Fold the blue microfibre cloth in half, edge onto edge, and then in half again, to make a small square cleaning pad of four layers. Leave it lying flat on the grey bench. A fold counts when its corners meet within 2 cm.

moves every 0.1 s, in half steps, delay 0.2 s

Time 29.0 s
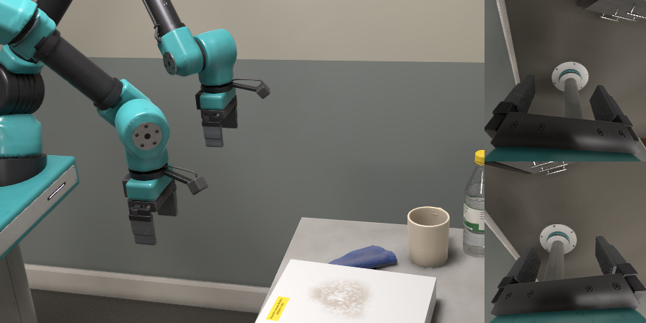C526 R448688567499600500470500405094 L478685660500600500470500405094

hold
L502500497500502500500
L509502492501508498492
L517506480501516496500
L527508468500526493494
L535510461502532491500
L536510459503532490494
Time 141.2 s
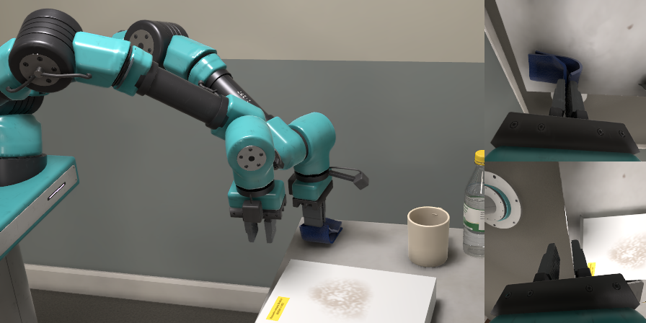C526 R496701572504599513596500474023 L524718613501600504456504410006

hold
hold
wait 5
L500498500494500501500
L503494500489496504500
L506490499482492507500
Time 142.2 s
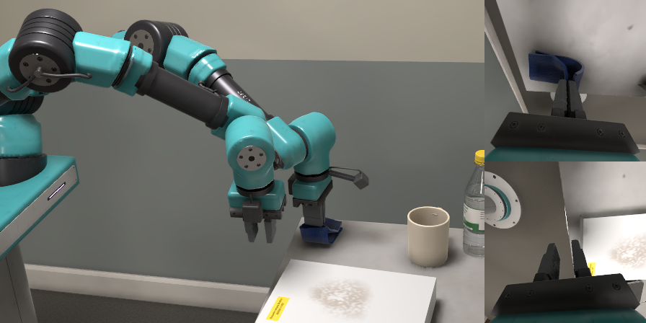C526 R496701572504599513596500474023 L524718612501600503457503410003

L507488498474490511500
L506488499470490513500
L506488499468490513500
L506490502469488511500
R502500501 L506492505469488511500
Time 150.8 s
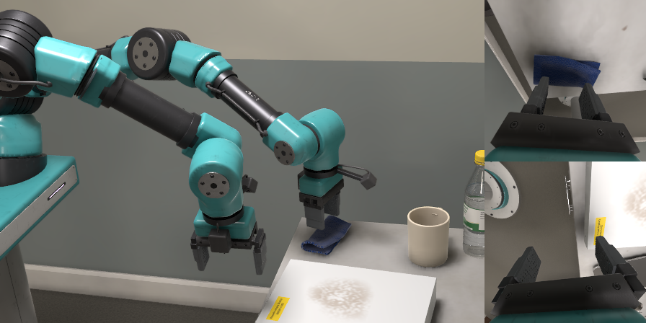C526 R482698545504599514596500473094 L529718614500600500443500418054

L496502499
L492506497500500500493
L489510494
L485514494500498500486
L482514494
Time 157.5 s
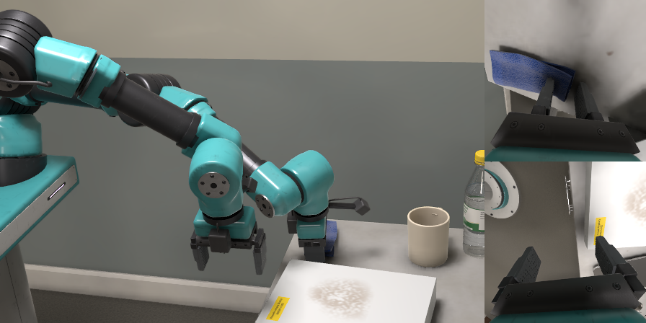C526 R482698545504599514596500473094 L523727598506598520487520403037

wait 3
L502502501500500500495
L500504503500500500489
L502504504
L502504504500500500493
hold
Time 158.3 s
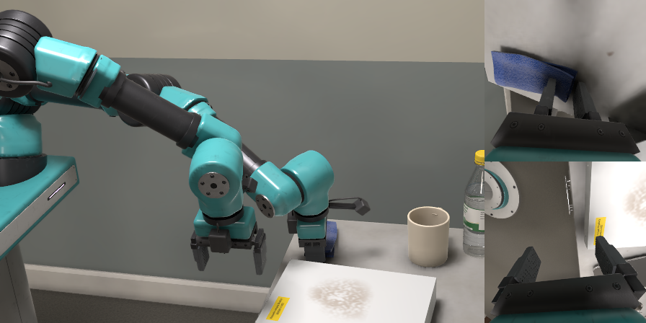C526 R482698545504599514596500473094 L523728598506598520487521403027

L500504503500500500492
hold
L500502503500500500495
L500502503
L500502503500500500495
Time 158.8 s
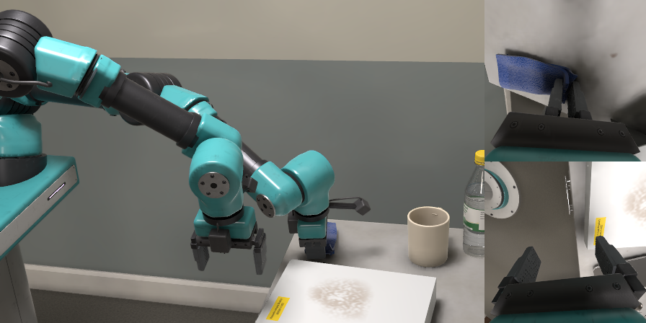C526 R482698545504599514596500473094 L523728599506598520487521403010

L500502503500500500495
L500502503
L500502503
L500502503
L500500503
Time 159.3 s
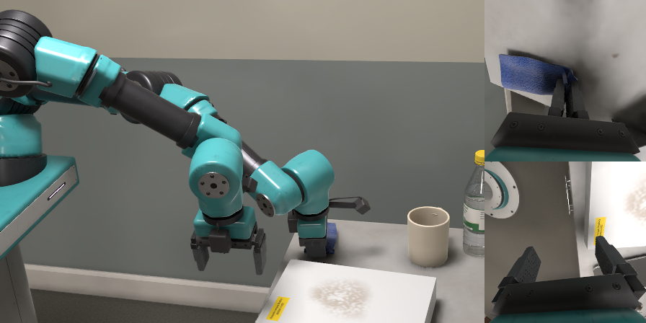C526 R482698545504599514596500473094 L523728600506598520487521403008

hold
hold
L500502500
hold
L500498500494500501500
L500494500490498503500
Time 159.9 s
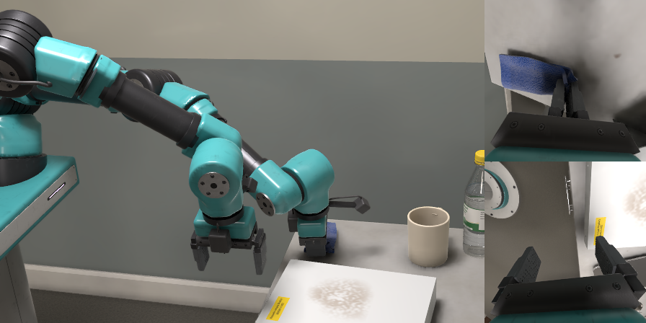C526 R482698545504599514596500473094 L523728600506598520487521403008

L499488502481498506500
L499484502472500507500
L500476503470500507500
L500478503470500507500
L501476506467500507500
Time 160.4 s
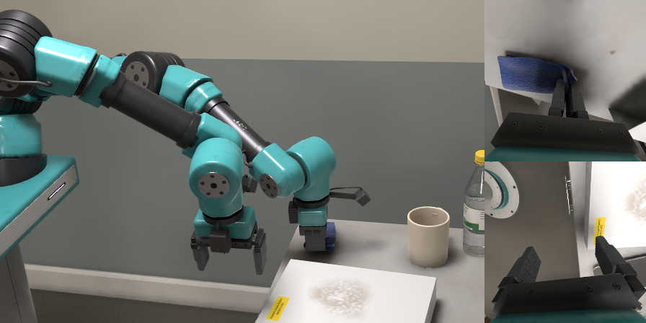C526 R482698545504599514596500473094 L523724600501600501487501401008

L501478508467500507500
L503478512466500505500
L502480514466500505500
L502482517466500505500
L501486518466500505500
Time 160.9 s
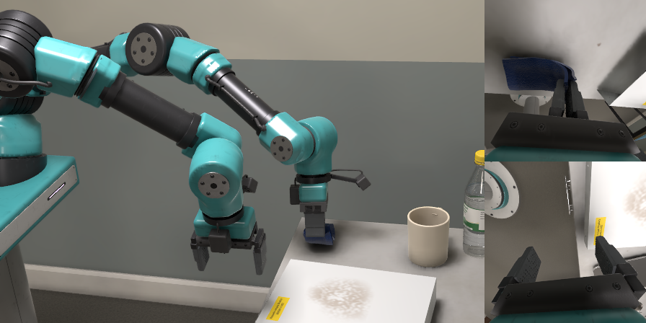C526 R482698545504599514596500473094 L524718603496595470488470405007

L503488522468502506500
L504490521468502506500
L504494521466500505500
L503494525466500505500
L503494525466500505500
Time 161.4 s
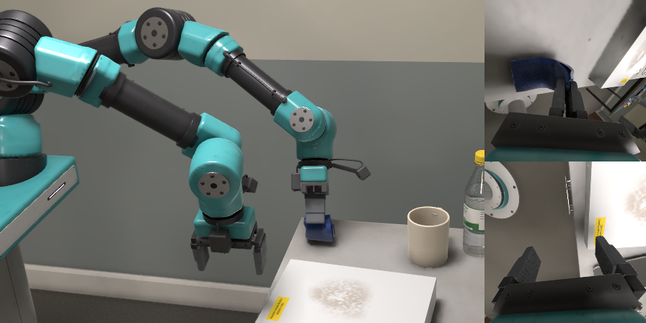C526 R482698545504599514596500473094 L524715608493581442490442419007

L503498522469500504500
L502500517478500503500
L502498511485500504500
hold
L500500500497500500500
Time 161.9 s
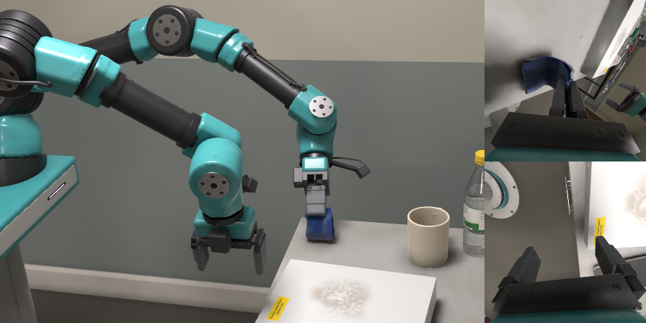C526 R482698545504599514596500473094 L525714614490565424492424436007

hold
hold
R507502510500500500496
R518504526500498500486 L502500501
R532506547 L502502504497502500500
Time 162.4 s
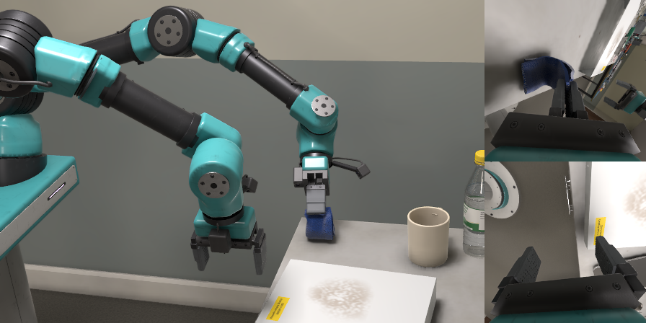C526 R483698546504599514596500473090 L525714614490564424492423436007

R545510564500496500488 L502504507494502501500
R552512574 L503506510494500501500
R554514578500496500487 L503506512492500501500
R554514581500496500500 L505506514492502501500
R554514578500496500486 L506508515492502501500
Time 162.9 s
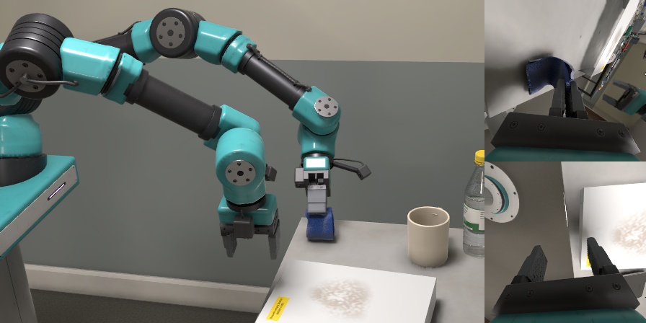C526 R495701564503599513597500477060 L526716616489561421492421440007

R552516577501496498500 L505510514492502501500
R552518580501496498486 L504512511492502501500
R552518577500496500500 L504512508492500501500
R554520578500496500487 L503514510
R550522576500496500500 L503514510497500500500
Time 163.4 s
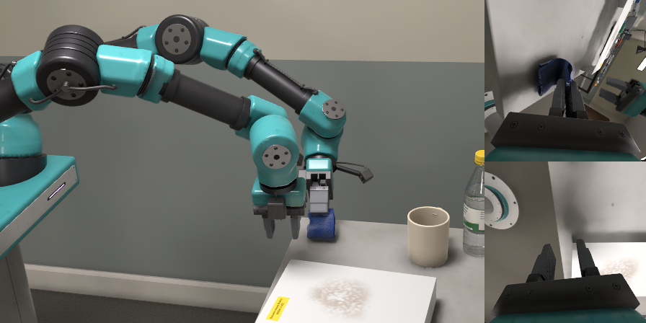C526 R509706585502599514598500480035 L527718619488555417492416446007

R551524579500496500496 L502512507497500500500
R549524575501496498500 L502510504497500500500
R545524569501496498500 L502506501
R534520551
R520512530498498499500
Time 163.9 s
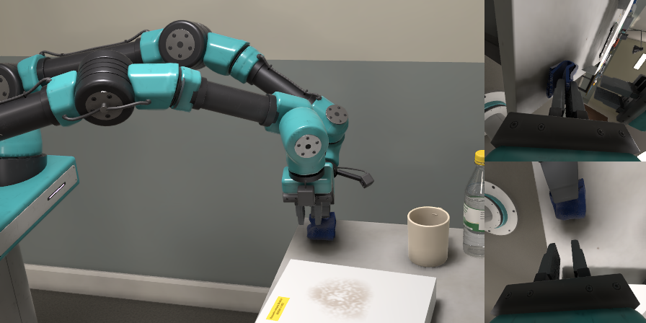C526 R523712606502599514599500484023 L528721621488553416492415447007

R509506514
hold
hold
hold
R502506501502500501503
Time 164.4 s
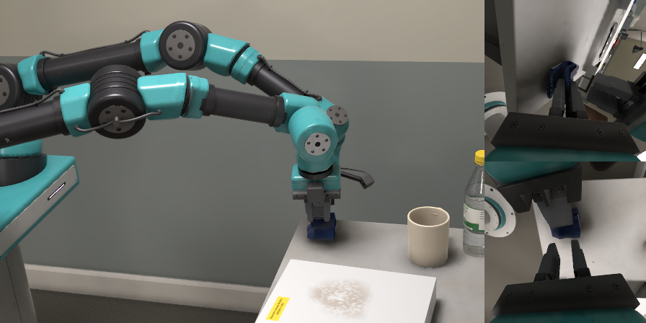C526 R526714610502599513599500485023 L528721621488553416492415447007

R503514502500502500505
R503524502500504500500
R502526504500504500500
R502526504 L500502500
R504522505500502500500 L500502500497502500500
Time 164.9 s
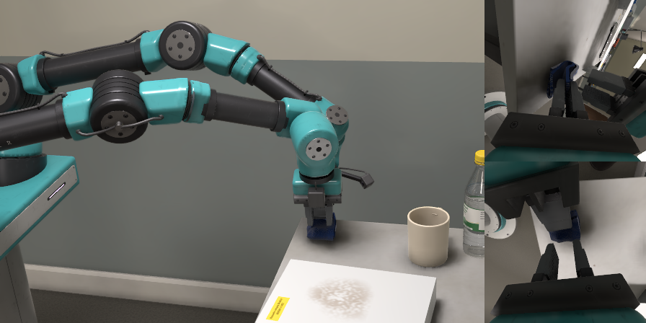C526 R526718611502599514599500483028 L528721621488553416493415447007

R502518501500504500500 L500504500497504500500
R500510497500504500503 L498506499500506500500
R500508497500504500500 L500504497498506499500
R501510498500504500500 L500504497497506500500
R501512498500504500500
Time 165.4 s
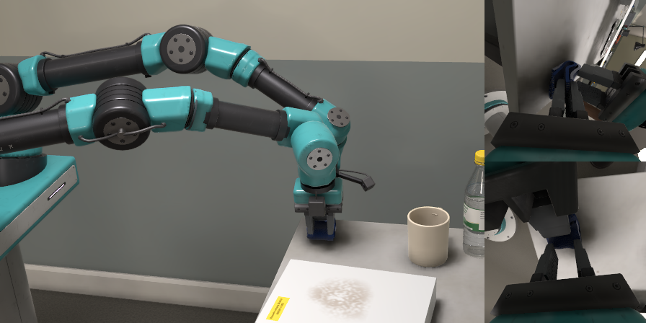C526 R526723611502599513598500480031 L527722620484552416490415449007

R498512499 L501502498
R497510500500500500497 L501502498498502499500
R500506500
hold
hold
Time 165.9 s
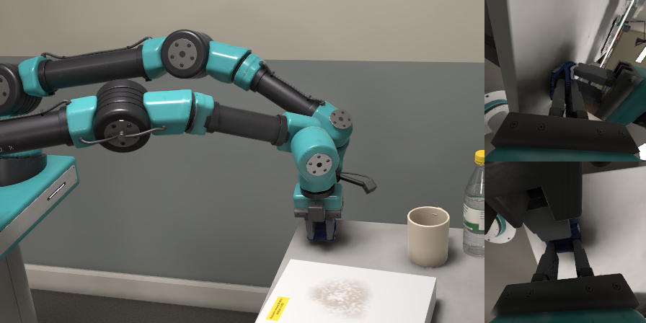C526 R526725611503599513598500478028 L527723620482552416489414450007

hold
L498496499500500500509
R500500500500500500503 L500494497500500500512
L500492497
L499494502
R500500500500500500497 L502494507
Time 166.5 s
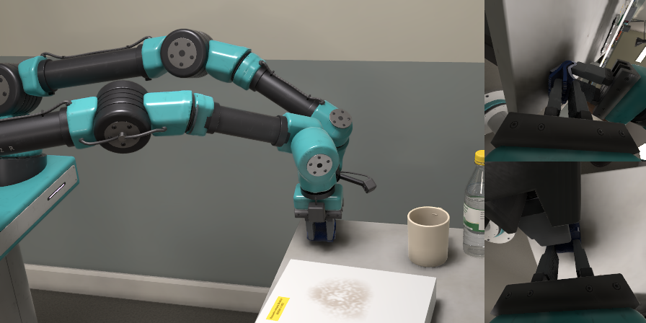C526 R526725611503599513598500478031 L527722620482552416489414449019

L503496512500500500504
L504492518
L505490524500500500503
L505488524
L506486522500500500503
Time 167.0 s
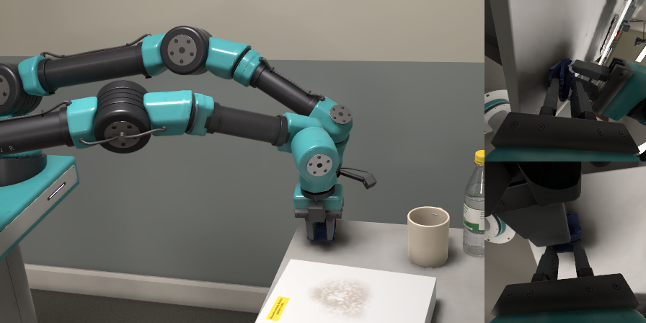C526 R526725611503599513598500478028 L528720623482552416489414449026

R500500500500500500503 L504484521
L503484520
L503488512
R500502500500500500497 L504492508
hold
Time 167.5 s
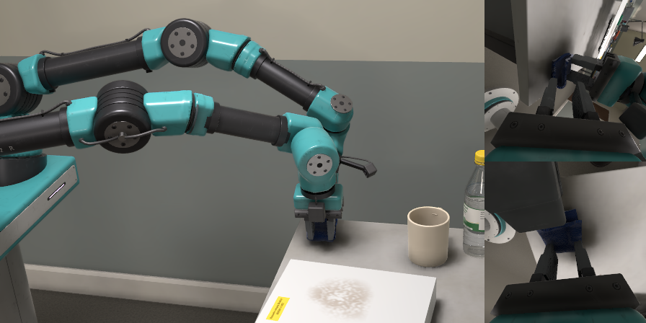C526 R526725611503599514598500478030 L529716629483552416489414449029

hold
hold
L499500502
hold
R500500500500500500503 L500500500
hold
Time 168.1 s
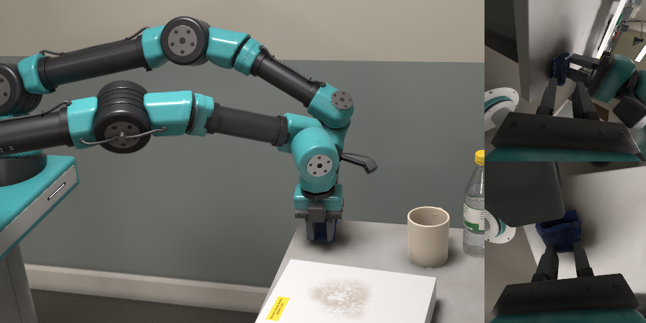C526 R526725611503599514598500478028 L529716630482552416489414449029

hold
R500496500500500500497 L500498503500500500504
R499490502497500500500 L501496508500500500509
R499482502 L502494514
R500478503497498500503 L502492514499500502505
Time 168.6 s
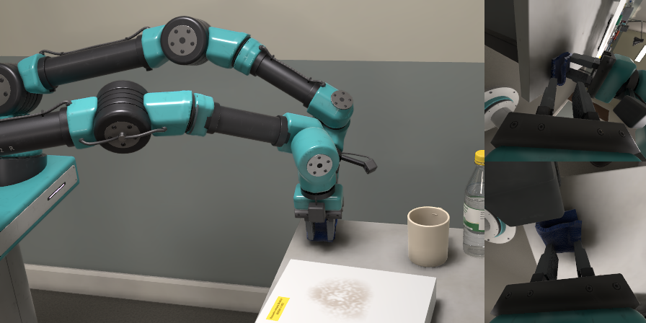C526 R526725611503599513598500478028 L529715630483552416489414449035

R500478500494498501500 L502490514
R500478503494498501500 L502492517
R500482500 L502494514
R500488500497500500500 L501494508
R500494500
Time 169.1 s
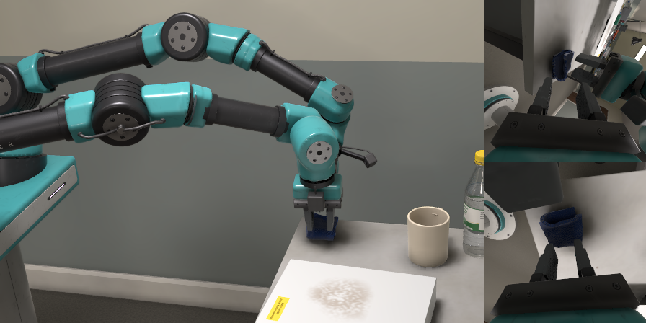C526 R526719611502600509598500480031 L530713634482551416490414450043

L500498503501500498503
hold
L500500500500500500500
hold
hold
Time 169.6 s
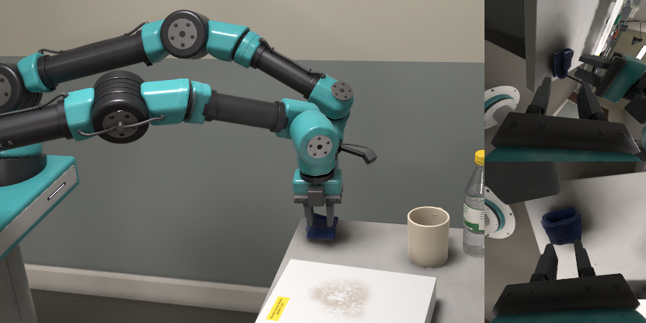C526 R526718611502600508598500480031 L530713635482552416489414450046

hold
L502498507
L504494515500500500504
R502498504498500499500 L503492525
R503498510497500498500 L503490530500500500504
R505496516494500495500 L505490534
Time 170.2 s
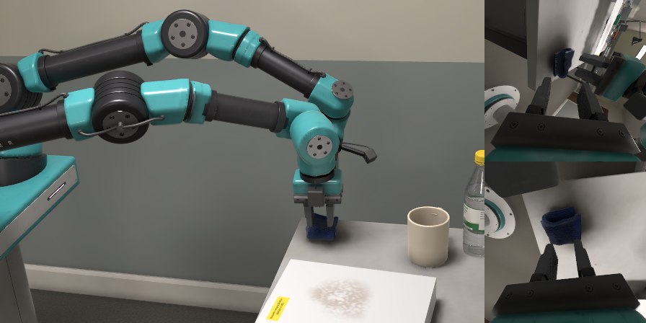C526 R526718611502600508598500480031 L530712637482551416489414450050

R509496522492500494500 L506490532
R510498523490500493500 L503490525
R507502520490500493500 L501492518
R505508516494500495500 L500498510
R503512512496500499500
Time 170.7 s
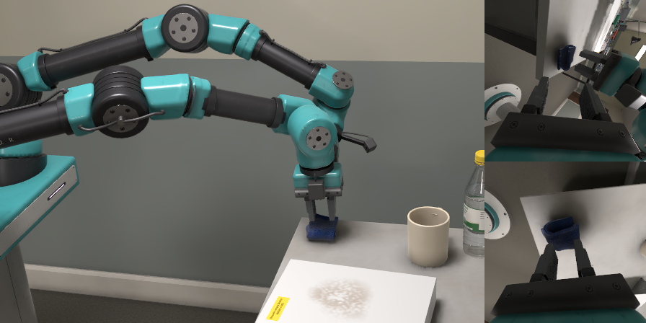C526 R528717616507600501598493480031 L532709645483551416489414450054

R500514507497498500500
R499512502500494500500 L500500500
R498510499500492500500
R496514499500492500500
R494514501500490500500
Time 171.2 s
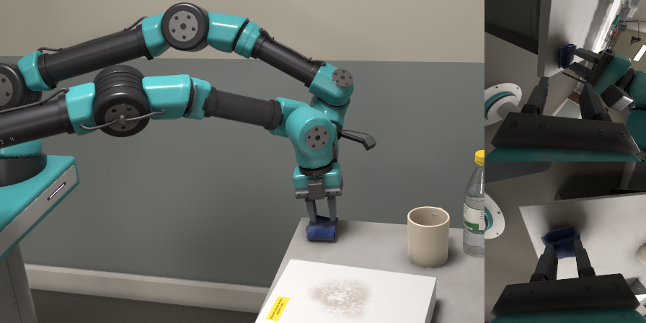C526 R529720619508600499598492483031 L532709646482551416490414450054

R494514498500490500500
R496512499500490500500
R496514499500492500500
R497512500500494500500
R500510500
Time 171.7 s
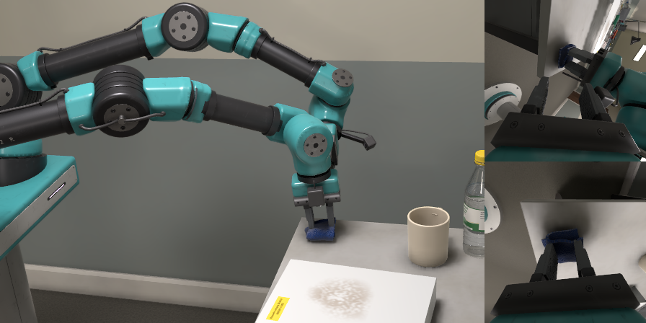C526 R527724618508600499599492492031 L532709646482551416490414450054

R500506500
hold
hold
hold
R500496500
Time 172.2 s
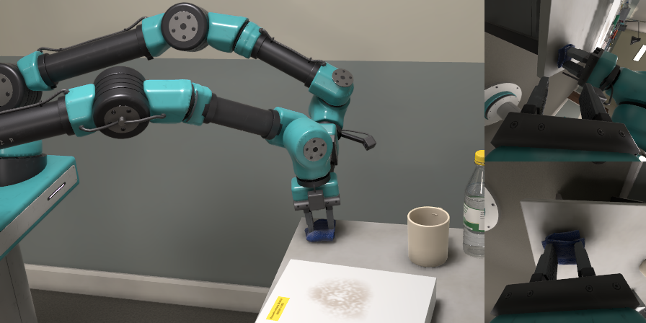C526 R527725618508600500599492494030 L532709646482551416490414450054

R500488500
R500480500
R500474497503500500500
R498472493506500499500
R496472492506498499500
R496478492506498499500
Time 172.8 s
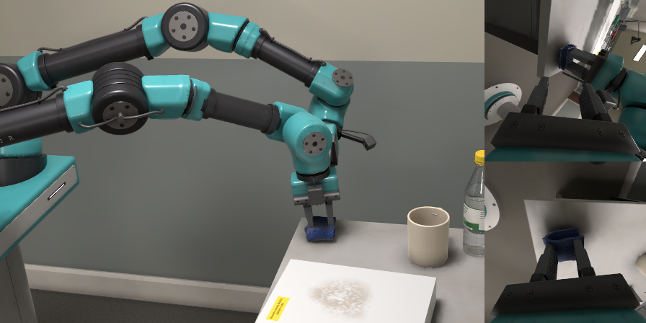C526 R527721618509600501599492494031 L532709646482551416490414450054

R498484493
R498492496503500500500
hold
hold
hold
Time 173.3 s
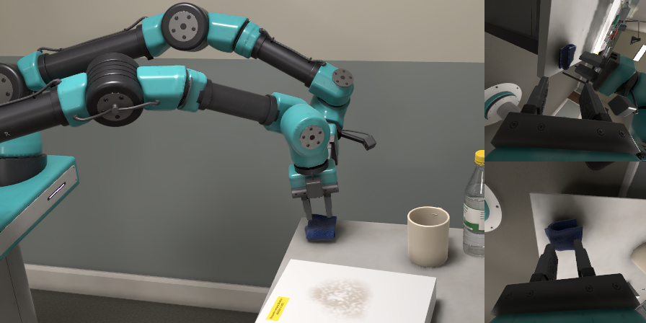C526 R526716616509599505599491494031 L532709646482551416490414450054

R502502504497504500500
R500504510497508500500
R501508518494512501500
R503514520493516502500
R502530517494512501500
